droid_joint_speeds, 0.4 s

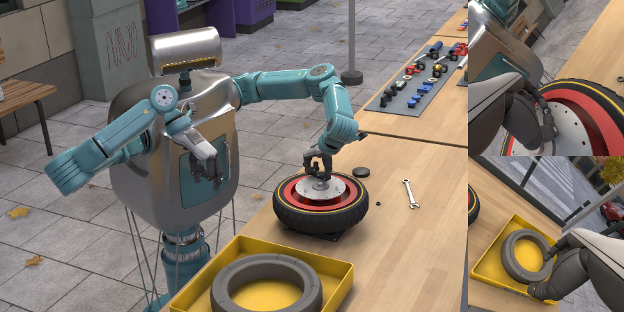R joints 120 64 -69 126 86 -99 61, 448 -259 271, 0 0 -100, 100 -1 0, 32, tips 16 15 124, 15 79 126, 6 44 74. L joints 115 16 -107 69 133 -109 -133, 484 132 115, 0 0 -100, 100 -8 0, 4, tips 17 -33 106, 19 -60 108, 6 -45 63. Torso joints 222. Base. Camera 1505 -1185 1020, -64 63 -44, 72 69 -8

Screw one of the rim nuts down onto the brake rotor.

[-0.01, 0.01, 0.00, 0.01, 0.00, 0.01, 0.00, 0.67, 0.000, 0.000, 0.000, 0.000, 0.000, 0.000, 0.000, 0.000, 0.000, 0.13, 0.68, -0.12, 0.61, 0.35, 1.22, 1.70, 0.91, 0.002, 0.005, -0.001, 0.000, -0.008, 0.000, 0.000, 0.000, 0.000, 0.003, 0.000, 0.000, 0.000]
